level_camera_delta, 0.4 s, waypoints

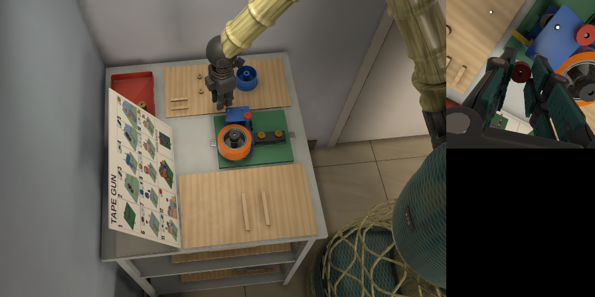R -14 1145 774, -1 100 0, 44 0 -90, 21. Base. Camera 1286, -1 89 46, 100 1 0

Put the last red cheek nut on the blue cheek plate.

R514495485500473499491 B500500500
